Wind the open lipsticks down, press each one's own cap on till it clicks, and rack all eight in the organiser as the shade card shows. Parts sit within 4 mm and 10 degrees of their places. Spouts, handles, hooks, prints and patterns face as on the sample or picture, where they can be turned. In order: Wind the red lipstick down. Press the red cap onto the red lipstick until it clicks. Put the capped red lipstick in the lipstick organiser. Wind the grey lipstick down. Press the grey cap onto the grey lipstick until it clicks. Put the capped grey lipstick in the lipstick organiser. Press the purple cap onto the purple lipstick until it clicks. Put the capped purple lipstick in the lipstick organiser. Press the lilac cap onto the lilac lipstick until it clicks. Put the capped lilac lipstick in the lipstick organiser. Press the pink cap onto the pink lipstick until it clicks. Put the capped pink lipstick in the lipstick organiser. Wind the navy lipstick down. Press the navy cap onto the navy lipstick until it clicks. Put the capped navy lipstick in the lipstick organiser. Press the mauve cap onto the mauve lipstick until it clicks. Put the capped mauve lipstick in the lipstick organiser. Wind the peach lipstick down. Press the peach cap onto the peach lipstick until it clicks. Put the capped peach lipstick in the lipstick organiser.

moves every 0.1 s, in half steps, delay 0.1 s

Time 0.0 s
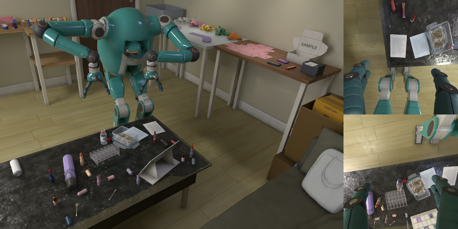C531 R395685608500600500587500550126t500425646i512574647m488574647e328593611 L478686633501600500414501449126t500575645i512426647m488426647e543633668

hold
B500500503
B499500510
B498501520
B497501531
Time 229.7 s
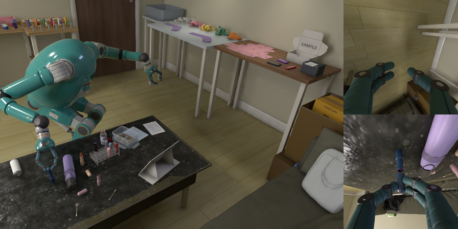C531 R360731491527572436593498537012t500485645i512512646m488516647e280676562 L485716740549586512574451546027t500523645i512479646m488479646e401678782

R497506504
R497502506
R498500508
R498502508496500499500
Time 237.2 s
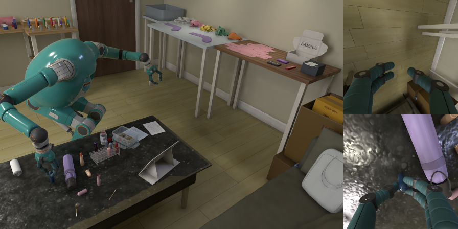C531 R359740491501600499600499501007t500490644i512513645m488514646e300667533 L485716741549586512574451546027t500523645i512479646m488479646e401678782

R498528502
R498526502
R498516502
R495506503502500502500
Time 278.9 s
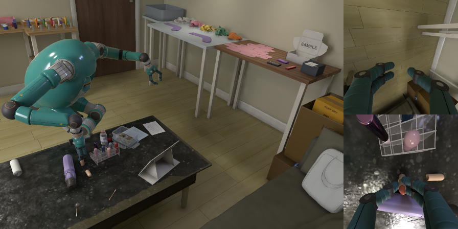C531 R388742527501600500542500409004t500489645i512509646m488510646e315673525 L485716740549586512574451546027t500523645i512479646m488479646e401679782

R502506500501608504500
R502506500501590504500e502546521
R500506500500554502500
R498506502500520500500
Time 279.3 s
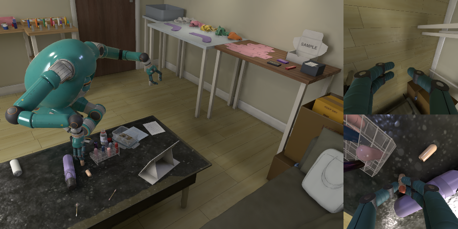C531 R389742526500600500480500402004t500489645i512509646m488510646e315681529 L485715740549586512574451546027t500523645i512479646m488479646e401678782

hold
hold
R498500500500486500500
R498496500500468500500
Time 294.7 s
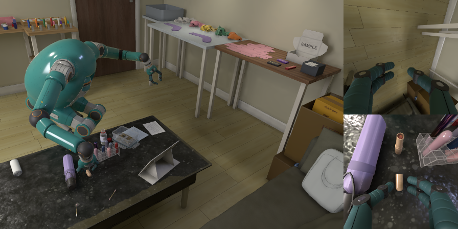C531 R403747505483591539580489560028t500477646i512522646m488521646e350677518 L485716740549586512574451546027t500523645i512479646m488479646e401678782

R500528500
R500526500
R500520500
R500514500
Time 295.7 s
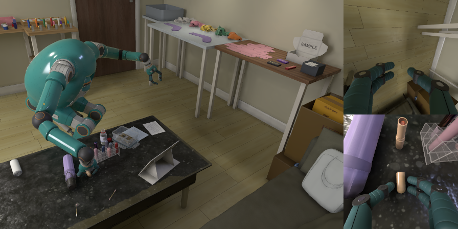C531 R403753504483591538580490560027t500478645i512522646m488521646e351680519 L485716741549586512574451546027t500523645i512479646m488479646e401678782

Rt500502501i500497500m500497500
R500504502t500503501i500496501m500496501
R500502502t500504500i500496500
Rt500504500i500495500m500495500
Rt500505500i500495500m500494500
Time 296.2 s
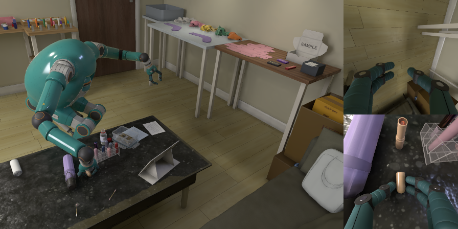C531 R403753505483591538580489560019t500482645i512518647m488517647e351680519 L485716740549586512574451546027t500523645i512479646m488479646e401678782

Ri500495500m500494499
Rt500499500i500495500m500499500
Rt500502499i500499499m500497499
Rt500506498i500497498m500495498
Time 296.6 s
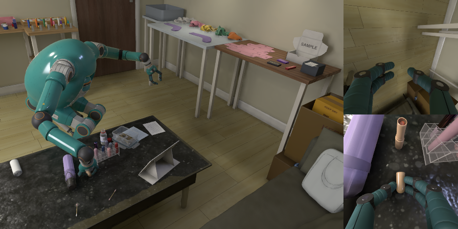C531 R403752505484591539579489560015t500483645i512514647m488516647e351680519 L485716740549586512574451546027t500523645i512479646m488479646e401678782

Rt500510496i500495497m500492497
Rt500511496i500493498m500491497
Ri500494498
Rt500509497
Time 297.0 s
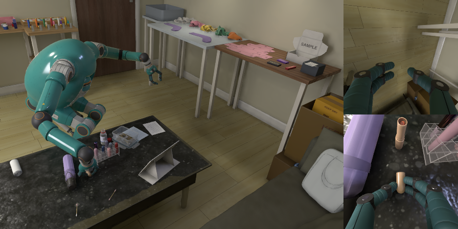C531 R403753505484591539580489560012t500485645i512513646m488515647e351680519 L485716740549586512574451546027t500523645i512479646m488479646e401678782

Rt500506498i500497499m500493498
R500498500t500504498i500498499m500494498
R500492500
R500480500
R497458504499496494500t500506498i500498500
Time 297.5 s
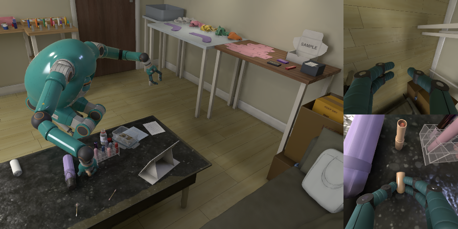C531 R403751505484591539580489559013t500484645i512513646m488515647e350679519 L485716740549586512574451546027t500523645i512479646m488479646e401678782

R495440507499492485500m500493498
R487440516495484473500
R481446525492474458500t500507498i500497499
R475452534488466447500i500496499m500492497
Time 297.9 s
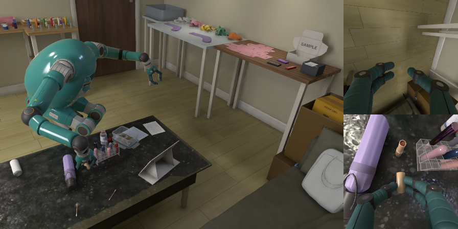C531 R401738508498594534567476570012t500485645i512513646m488516647e335673518 L485716740549586512574451546027t500523645i512479646m488479646e401678782

R472456537485464440500t500508497i500496498m500491496
R470460537479462439500i500496498m500490496
R470466537473462440500t500509497
R472474539469462441500
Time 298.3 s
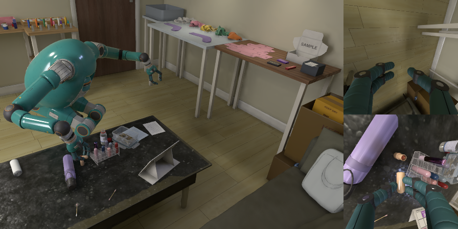C531 R395729516533592523529467590011t500485645i512512645m488515647e308679531 L485716740549586512574451546027t500523645i512479646m488479646e401678782

R472484537466464443500
R473496535464466444500e423552615
R475506534465470450500e443552615
R483518523474480466500
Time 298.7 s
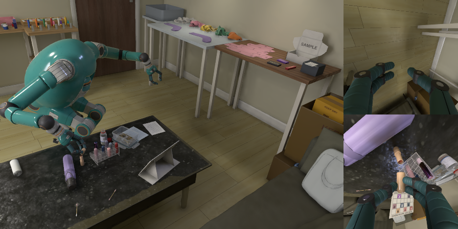C531 R390727524563577512495489599011t500485645i512512645m488515647e291689556 L485716740549586512574451546027t500523645i512479646m488479646e401679782

R491524513487490483500
R499516506495496493500t500506497i500499500m500492497
R500506502
R500502500
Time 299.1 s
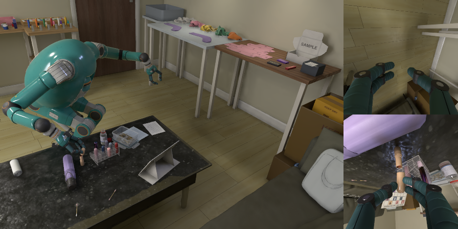C531 R389730526568573510489496599012t500485645i512512646m488515647e289692562 L485716740549586512574451546027t500523645i512479646m488479646e401679782

hold
R500502500498500502500
R500506500491498504500
R498512500486498508500
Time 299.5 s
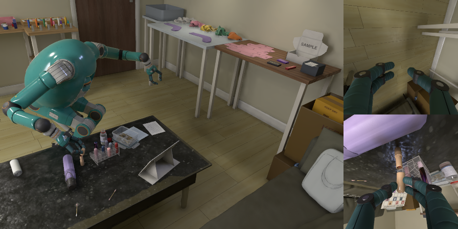C531 R389730526567574509489498599012t500485645i512512646m488515647e289692562 L485716740549586512574451546027t500523645i512479646m488479646e401679782

R496512499491498506500
R496508499
R496506499
R494504501
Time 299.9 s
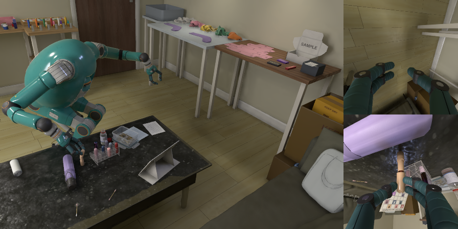C531 R388732525565576506488502599012t500485645i512512646m488515647e289692562 L485716740549586512574451546027t500523645i512479646m488479646e401679782

R492502500498500498500
R492502500499500496500
R494504501502500492500
R496504499500500488500
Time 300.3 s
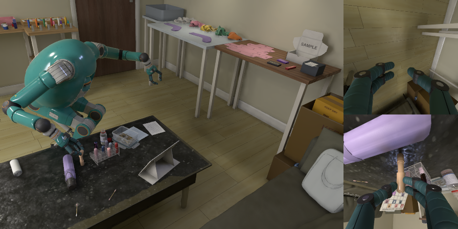C531 R387733525567574506488503599012t500485645i512512646m488515647e287692565 L485716740549586512574451546027t500523645i512479646m488479646e401679782

R496506499499500485500
R496506499500502488500
hold
R500500500500500498500
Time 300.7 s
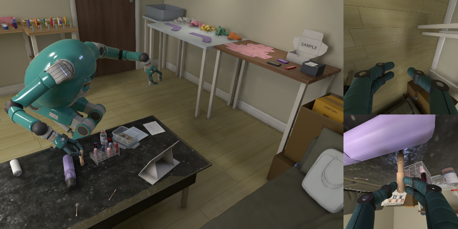C531 R386734525573568506489504599012t500485645i512512646m488515647e287694570 L485716740549586512574451546027t500523645i512479646m488479646e401679782

hold
hold
R498510500501500486500
R494518501501500474500
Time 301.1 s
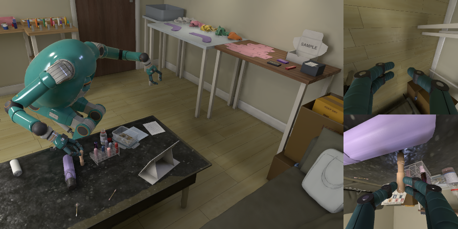C531 R386735525576565506489504599012t500485645i512512646m488515647e287696572 L485716740549586512574451546027t500523645i512479646m488479646e401679782

R494524501499500473500
R496526499498500479500
R498522500500500488500
R498514500501500494500
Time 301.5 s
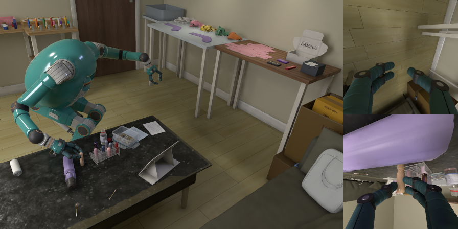C531 R385740525585553506489506599012t500485645i512512646m488515647e290702580 L485716740549586512574451546027t500523645i512479646m488479646e401679782

R498506500
hold
R500502500
hold
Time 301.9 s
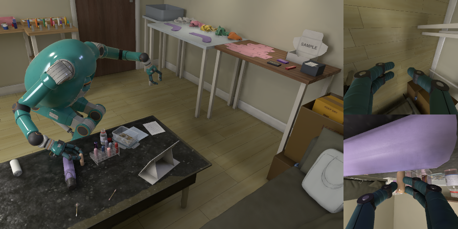C531 R385741525585552506489506599012t500485645i512512646m488515647e290702581 L485716740549586512574451546027t500523645i512479646m488479646e401679782

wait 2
R500500500t500504499i500499500m500496499
R500498500t500500501i500499500m500499500
Rt500498500i500502500m500501500
Rt500497500i500503500m500503500
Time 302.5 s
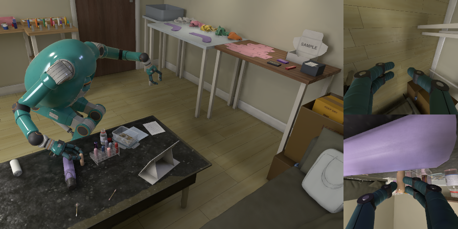C531 R385740525585552506489506599014t500483646i512512646m488516647e290702581 L485716740549586512574451546027t500523645i512479646m488479646e401679782

Rt500497499i500505500m500504499
R498498500t500495499i500507500m500505499
R496492499t500496500m500504500
R494482501i500504500
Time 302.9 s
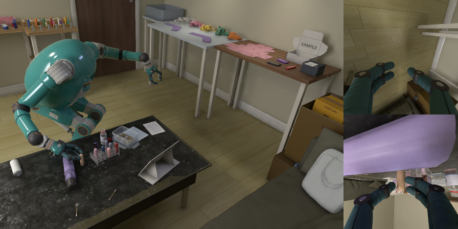C531 R384740525585552506489506599024t500479645i512519646m488521646e290702581 L485716740549586512574451546027t500523645i512479646m488479646e401679782

R492460500504502503500i500503501
R490444498511506508500
R496450499523516519500t500499500
R502462500534526527500
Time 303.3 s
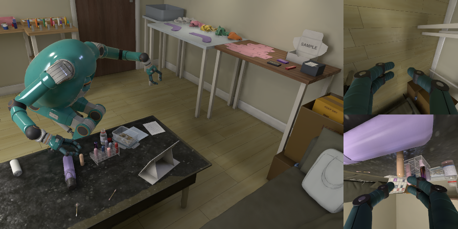C531 R383730525582557506496496600027t500478645i512522647m488522647e285695577 L485716740549586512574451546027t500523645i512479646m488479646e401679782

R504474501539530530500e485456452
R506480501539534530500e496462448
R506486501539538532500e500464447
R506488501536540533500e507470444
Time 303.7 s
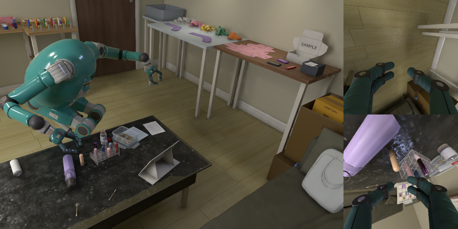C531 R384725526568573505525471592028t500477645i512522647m488522647e283686565 L485716740549586512574451546027t500523645i512479646m488479646e401678782

R506490501534544533500
R506492501534546533500
R506494501532550535500
R508498500530554536500e537486436
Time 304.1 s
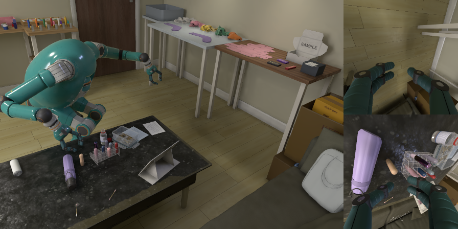C531 R385724526550587503563462568028t500477645i512522647m488522647e287680552 L485716740549586512574451546027t500523645i512479646m488479646e401678782

R510500500526558536500e545492437
R510502502523562537500e553490435
R510504502519564538500e562490434
R508508500515566538500e569494440
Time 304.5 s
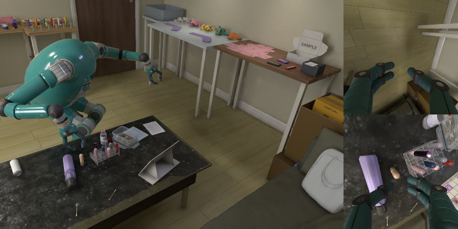C531 R387724526526597501593475525028t500477645i512522647m488522647e299678538 L485716740549586512574451546027t500523645i512479646m488479646e401678782

R508516500511568537500
R508524502506562534500
R506528501503546525500
R504528501501528515500
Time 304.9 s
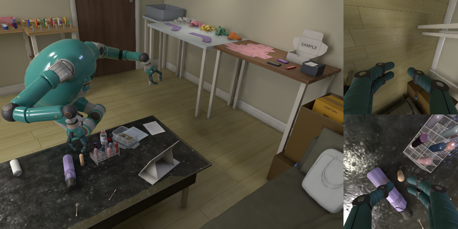C531 R388729526503600500598497480028t500477645i512522647m488522647e312677528 L485716740549586512574451546027t500523645i512479646m488479646e401678782

R502518500501512506500
hold
hold
hold
R500512500
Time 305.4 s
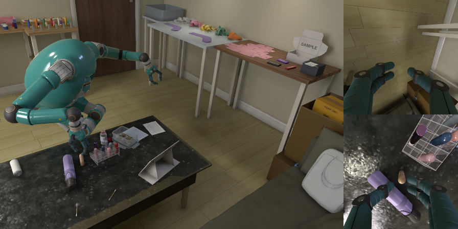C531 R388732526500600500597500475028t500477645i512522647m488522647e314678528 L485716740549586512574451546027t500523645i512479646m488479646e401678782

R500524500
R500526500
R500522500
R500518500
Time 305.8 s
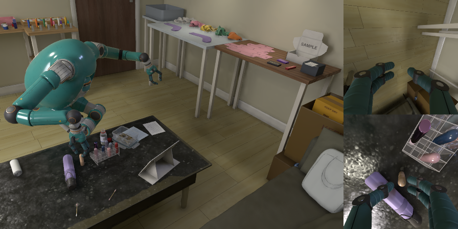C531 R388736526500600500597500475028t500477645i512522647m488522647e314680528 L485716740549586512574451546027t500523645i512479646m488479646e401678782

R500514500
R500510500
R500506500
hold
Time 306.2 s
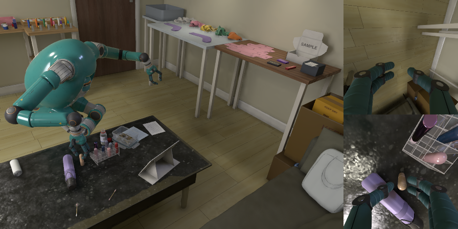C531 R388739526500600500597500475028t500477645i512522647m488522647e314680529 L485716740549586512574451546027t500523645i512479646m488479646e401678782

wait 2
R500498500t500504500i500495500m500495500
hold
Rt500504500i500494500m500495500
R500502500t500504500i500494500m500495500
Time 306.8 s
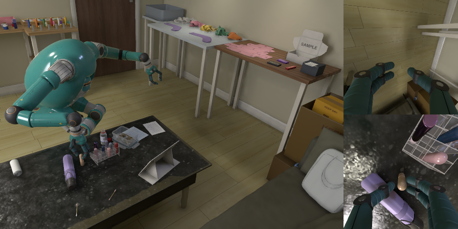C531 R388739526500600500597500475021t500480645i512518647m488518647e314680529 L485716740549586512574451546027t500523645i512479646m488479646e401678782

Rt500504500i500494500m500495500
Rt500504501i500494500m500495500
Rt500502501i500494500m500494500
Rt500505498i500496498m500496498
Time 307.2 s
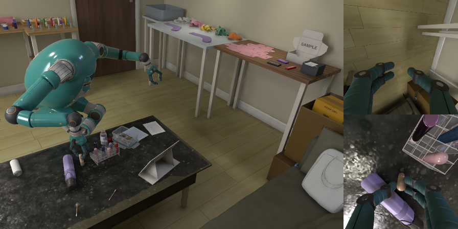C531 R388739526500600500597500475013t500484646i512512647m488513647e314680529 L485716740549586512574451546027t500523645i512479646m488479646e401678782

Rt500516492i500488494m500489494
Rt500526486i500482490m500482491
R500504500t500527485i500479490m500480491
R500506500i500479490
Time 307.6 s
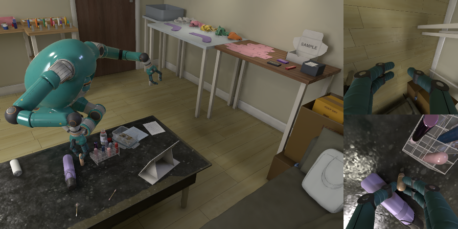C531 R388739526500600500597500475008t500486644i512511646m488511646e314681529 L485716740549586512574451546027t500523645i512479646m488479646e401678782

R500510500i500478489m500481491
R500514500
R500518500t500524487
R498520502500502502500
